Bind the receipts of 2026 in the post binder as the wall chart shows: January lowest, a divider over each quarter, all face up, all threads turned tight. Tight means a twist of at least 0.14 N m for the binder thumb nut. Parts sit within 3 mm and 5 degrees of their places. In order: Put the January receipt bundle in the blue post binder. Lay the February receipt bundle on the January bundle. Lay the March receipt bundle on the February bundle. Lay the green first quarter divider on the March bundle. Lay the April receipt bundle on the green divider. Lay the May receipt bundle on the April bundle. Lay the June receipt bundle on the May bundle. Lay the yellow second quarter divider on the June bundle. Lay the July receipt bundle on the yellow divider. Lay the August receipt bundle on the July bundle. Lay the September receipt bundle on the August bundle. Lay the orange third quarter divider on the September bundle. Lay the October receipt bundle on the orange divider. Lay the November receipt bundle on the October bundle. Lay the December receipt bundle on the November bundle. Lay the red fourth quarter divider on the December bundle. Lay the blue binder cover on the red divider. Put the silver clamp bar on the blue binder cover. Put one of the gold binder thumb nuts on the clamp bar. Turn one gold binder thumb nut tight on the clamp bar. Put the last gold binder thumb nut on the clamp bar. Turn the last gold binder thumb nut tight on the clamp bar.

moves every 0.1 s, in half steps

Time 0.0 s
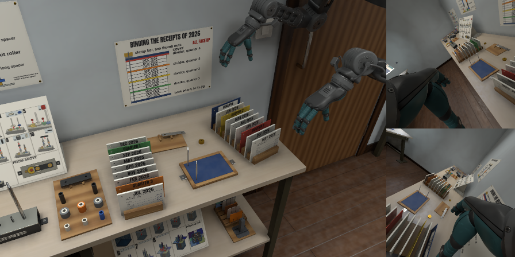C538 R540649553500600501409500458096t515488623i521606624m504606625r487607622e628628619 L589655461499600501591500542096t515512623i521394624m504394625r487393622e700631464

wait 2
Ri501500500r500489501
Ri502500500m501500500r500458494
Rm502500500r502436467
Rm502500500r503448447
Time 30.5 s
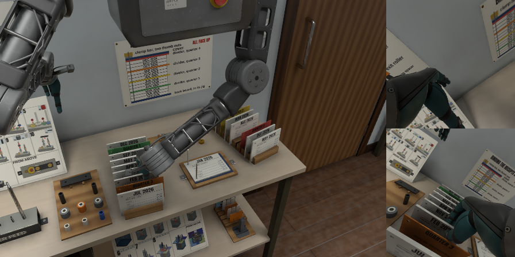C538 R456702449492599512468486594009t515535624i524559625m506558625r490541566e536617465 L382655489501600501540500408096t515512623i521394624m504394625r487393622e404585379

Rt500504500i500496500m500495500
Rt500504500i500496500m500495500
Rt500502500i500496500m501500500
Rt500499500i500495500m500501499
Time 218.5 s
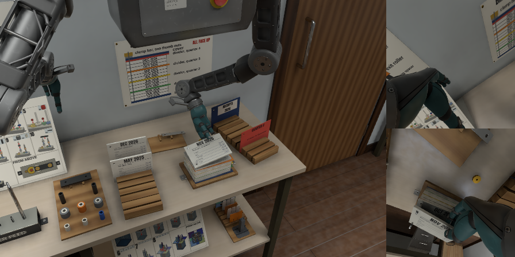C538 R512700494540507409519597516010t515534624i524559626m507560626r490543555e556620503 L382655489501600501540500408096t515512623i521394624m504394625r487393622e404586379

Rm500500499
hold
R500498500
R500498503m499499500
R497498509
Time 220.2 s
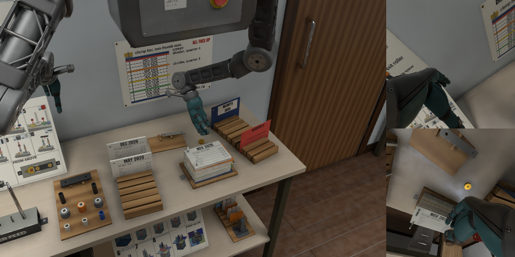C538 R508696503540509409518597517012t515533624i524560626m507560625r490540565e554620508 L381655489501600501540500408096t515512623i521394624m504394625r487393622e404586379

R499468501531496516500t500499500
R497464503537496519500
R492466500537496519500
R484470499534496519500
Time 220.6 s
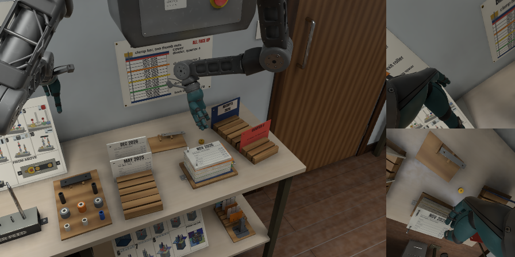C538 R507690504540536415505591541013t515533624i524560626m507560625r490541566e566618504 L382655489501600501540500408096t515512623i521394624m504394625r487393622e404586379

R472474495534496516500
R460480492537494510500
R445486489538494506500
R432490485540492505500
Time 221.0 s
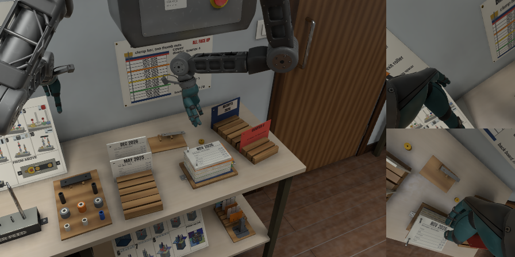C538 R499687503539559430496578563013t515532624i524560626m507560625r490541566e568617501 L382655489501600500540500408096t515512623i521394624m504394625r487393622e404586379

R425492483541492503500
R420494482541492503500e440516496
R419496481540492505500e438514496
R420498482538492506500e438512493
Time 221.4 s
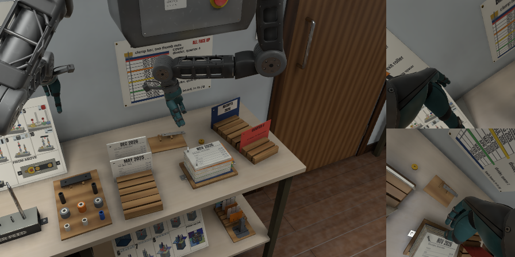C538 R484686500541577452490556582013t515532624i524560626m507561625r490541566e557620500 L382655489501600500540500408096t515512623i521394624m504394625r487393622e404586379

R422498481534494513500
R423498485532494522500
R426498485528494529500
R426500485528494532500
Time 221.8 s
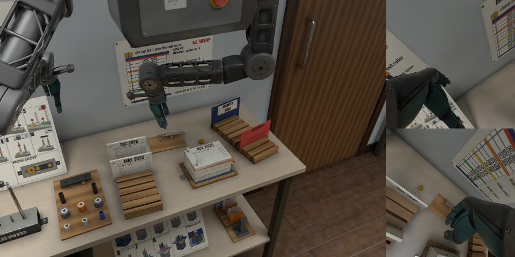C538 R467686498531591473480534592013t515532624i524560626m507561625r490541566e548622497 L381655489501600500540500408096t515512623i521394624m504394625r487393622e404586379

R426500485528494532500
R426502485528494532500e472500495
R432508485528494529500e467500497
R436518486529494525500
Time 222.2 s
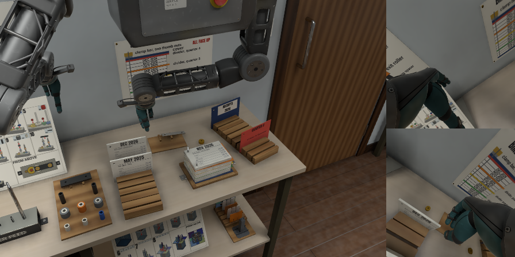C538 R454687496514599490472514595013t515532624i524560626m507561625r490541566e542622495 L382655489501600500540500408096t515512623i521394624m504394625r487393622e404585379

R442530486529494522500
R446542487529496519500
R462538491523496514500
R480520495513498507500
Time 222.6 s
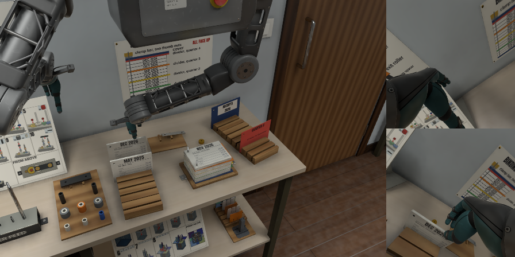C538 R441694494499599512468488594013t515532624i524560626m507561625r490541566e533622492 L381655489501600500540500408096t515512623i521394624m504394625r487393622e404586379

hold
hold
hold
R501508499
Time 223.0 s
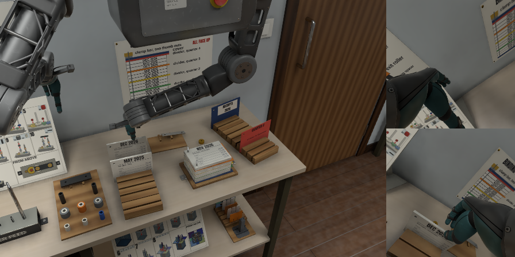C538 R440695494498599514468486594013t515532624i524560626m507561625r490541566e532621491 L382655489501600501540500408096t515512623i521394624m504394625r487393622e404586379

R501516499
R500526500
R500530500
R500526500
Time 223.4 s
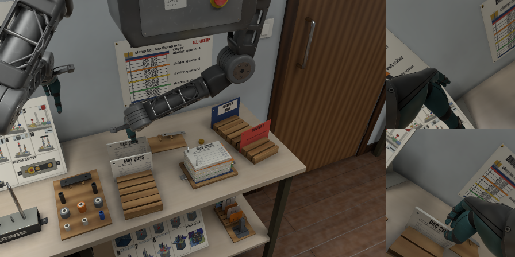C538 R440700494498599514468486594013t515532624i524560626m507561625r490541566e530621490 L381655489501600501540500408096t515512623i521394624m504394625r487393622e404586379

R501520499
R501512499
R500508500
hold
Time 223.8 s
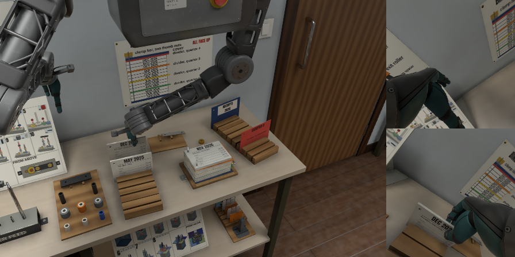C538 R440703493498599514468487594013t515532624i524560626m507561625r490541566e529621490 L382655489501600501540500408096t515512623i521394624m504394625r487393622e404586379

hold
R500500500
Rt500505500i500494500m500495500
hold
Rt500505500i499494500m500495500
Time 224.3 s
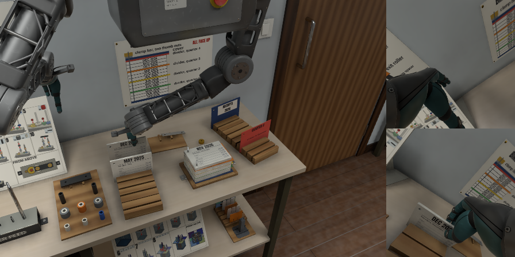C538 R440703494498599514468486594006t515536624i524557626m507557625r490541566e529621490 L382655489501600501540500408096t515512623i521394624m504394625r487393622e404586379

Rt500504500i499494499m500495500
Rt500499500i499498499m500495500
Rt501505499i499496499m499498499
Rt502514495i498493498m499496497r500500498
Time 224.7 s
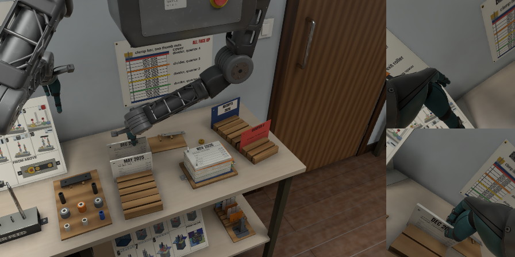C538 R440703494498599514468486594004t515536625i524554626m507554626r490541566e529621490 L381655489501600501540500408096t515512623i521394624m504394625r487393622e404586379

Rt503523491i498490496m499492495r500500497
Rt502523490i498489495m499491495
Rt502523491i497487495m499489495r500500497
Rt502522491r500500497
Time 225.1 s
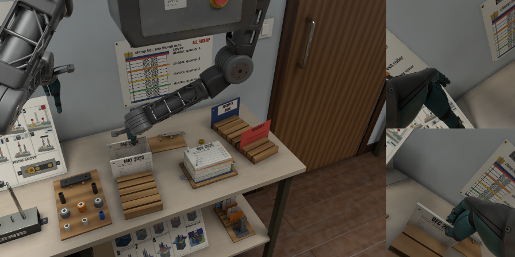C538 R440703494498599514468487594001t515539624i524554626m506554625r490541563e529621490 L382655489501600501540500408096t515512623i521394624m504394625r487393622e404586379

hold
Rr500500497
R500496500
R500478500
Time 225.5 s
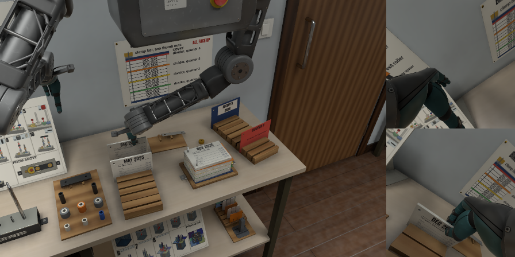C538 R440703494498599514468486594000t515538624i523553626m506554625r490541559e529621490 L382655489501600501540500408096t515512623i521394624m504394625r487393622e404586379

R500456500r500501498e516502512
R500422500e524504515
R500396500e529504513
R500382500r500501499e526502511
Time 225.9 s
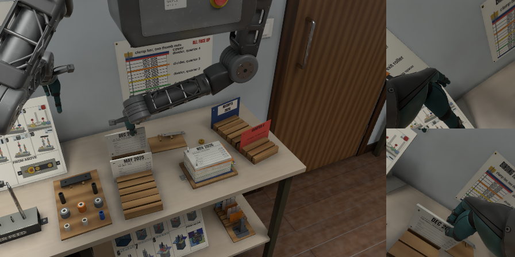C538 R440691494498599514468486594000t515538624i523553626m506554625r490542557e534622492 L382655489501600501540500408096t515512623i521394624m504394625r487393622e404586379

R506390500499502499500e521502509
R524424504487502493500
R545464502476500488500
R562492504467500485500
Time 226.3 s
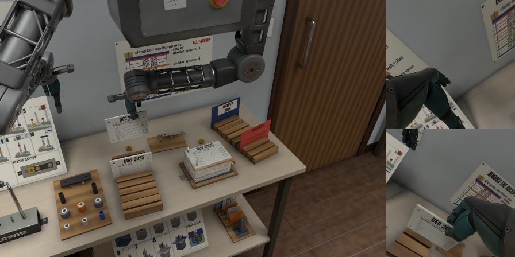C538 R445672493502600505468496595000t515538624i523553626m506554625r490542556e540622494 L381655489501600501540500408096t515512623i521394624m504394625r487393622e404586379

R567500506463502484500
R567504506461502483500
R568506504461500483500
R568506504461500483500e548494513
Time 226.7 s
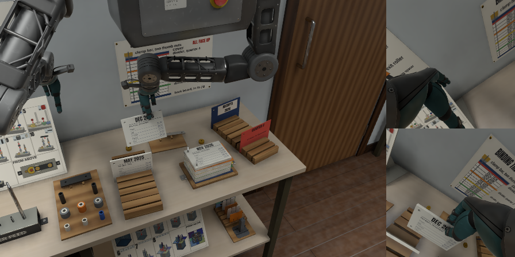C538 R459673493513597478470525592000t515538624i523553626m506554625r490542556e551622495 L381655489501600501540500408096t515512623i521394624m504394625r487393622e404586379

R569506505463500481500e544492515
R567506506464502482500e540492510
R565510504461502483500
R562514504461502483500
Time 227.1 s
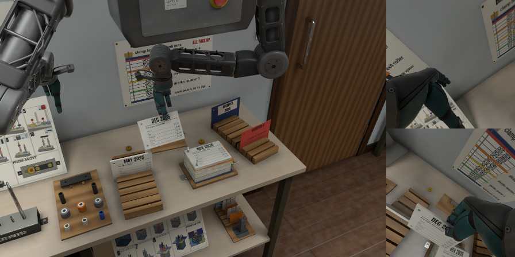C538 R473674493524585454475551582000t515538624i523554626m506554625r490542556e560620497 L382655489501600501540500408096t515512623i521394624m504394625r487393622e404586379

R561516506461500483500
R560520504463500481500
R557524504463502481500
R554526504463502481500t501522491r500501499
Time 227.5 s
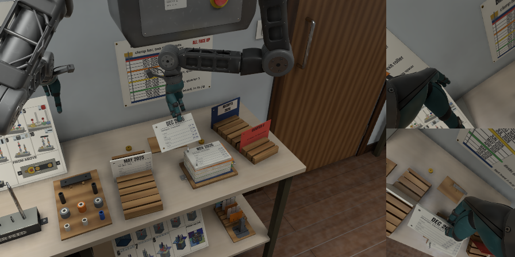C538 R484677493532569435482571568000t515538624i523554626m506554625r490542556e565619498 L382655489501600501540500408096t515512623i521394624m504394625r487393622e404586379

R554530504464502482500
R551532504464502482500
R551532504463502481500
R550532503461502483500
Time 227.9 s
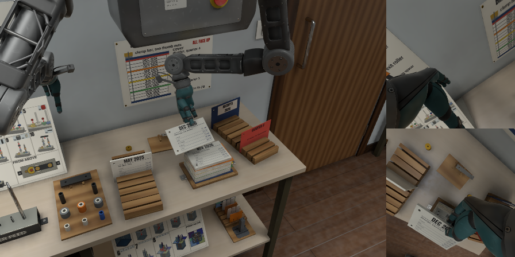C538 R497682493539542418495590544000t514538624i523553626m506554625r490543556e566618500 L382655489501600501540500408096t515512623i521394624m504394625r487393622e404586379

R552534503463502481500
R551536502464500482500
R547540503466500484500
R538546503471502487500
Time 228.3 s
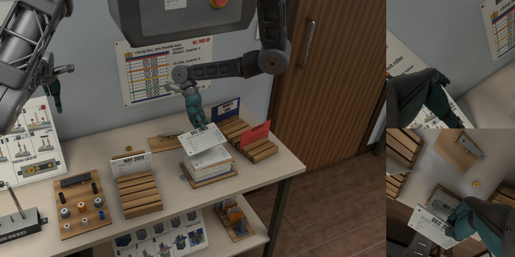C538 R507689493542515410507598519000t514538624i523553626m506554625r490543556e562619502 L382655489501600501540500408096t515512623i521394624m504394625r487393622e404586379

R530550501480502489500
R517534500489500495500
hold
hold
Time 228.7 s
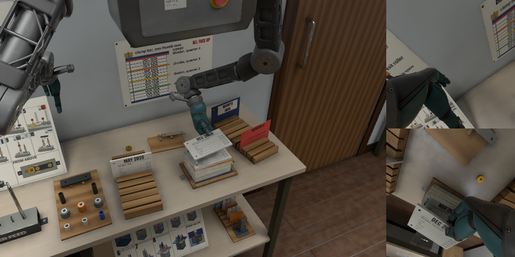C538 R511695493541503409512599509000t514538624i523553626m506554625r490543556e558620504 L382655489501600501540500408096t515512623i521394624m504394625r487393622e404586379

hold
hold
R500502500507500498500
R500502500513502498500
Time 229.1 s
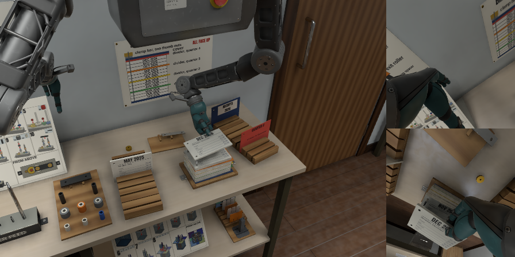C538 R511695493541505409512599511000t514538624i523553626m506554625r490543556e559620504 L381655489501600501540500408096t515512623i521394624m504394625r487393622e404586379

R501504499510500498500
R501504499504500498500
R500508500
R500512500
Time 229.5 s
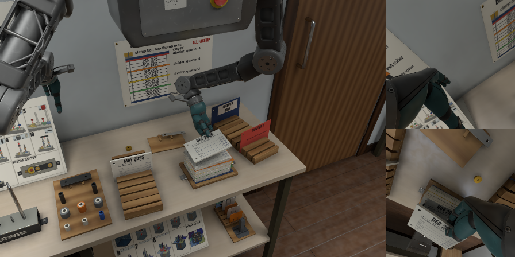C538 R511696493541509409513598515000t514538624i523553626m506554625r490543556e559619503 L381655489501600501540500408096t515512623i521394624m504394625r487393622e404586379

R501516501
R500518503
hold
R499504501
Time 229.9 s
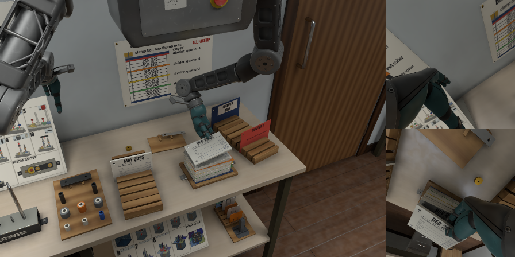C538 R511699493541509409513598515000t514538624i523553626m506554625r490543556e557620504 L382655489501600501540500408096t515512623i521394624m504394625r487393622e404586379

hold
hold
R500500500500500497500
R499500499503500494500t500516494i499491496m500492496
Rt500506499i500497499m500497499
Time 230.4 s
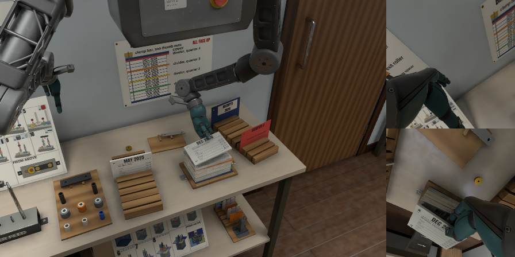C538 R511700494541509409515598516001t514538624i523553626m506554625r490543556e557620504 L382655489501600501540500408096t515512623i521394624m504394625r487393622e404586379

Rt500499500i500501500m500501500
Rt500497500i499504500m500503500
Rt500496499i499505500m500505500
Rt500495499i500508499m500506499r500498504
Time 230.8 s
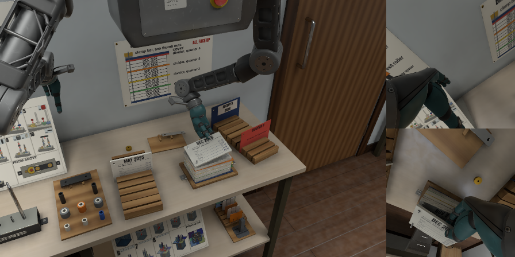C538 R511699493541509409515597517007t514535624i523557626m506557626r490543556e557620504 L382655489501600501540500408096t515512623i521394624m504394625r487393622e404586379

Rt501498500i500505500m500505500r500497506
Ri501502500r500498507
Rr500499506
R501500501m500502500r500500504
